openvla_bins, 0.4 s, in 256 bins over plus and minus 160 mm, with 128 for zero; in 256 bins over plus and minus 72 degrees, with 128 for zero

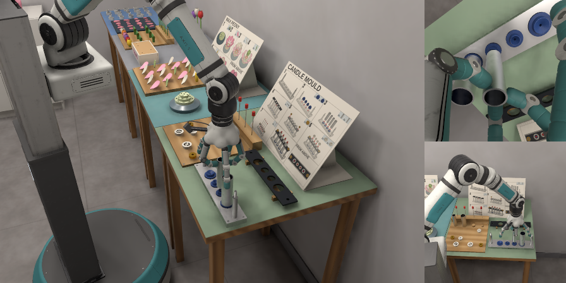R 28 68 1104, 0 82 57, 90 -25 36, 21, tips 0 -19 132, 89 -29 145, 11 15 133, -11 15 132, -89 -29 145. Camera 799, 0 -83 -56

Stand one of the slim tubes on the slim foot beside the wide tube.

127 134 130 128 128 128 10 128 128 128 128 128 128 128 128 128 128 128 128 128 128 128
